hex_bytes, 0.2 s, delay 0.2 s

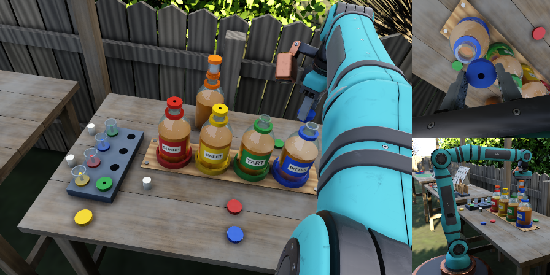R 305 420 562, -1 100 0, -68 -1 -73, 42. Camera 691, 6 69 72, 100 -9 0

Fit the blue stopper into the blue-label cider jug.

8077F9801800800800B8A
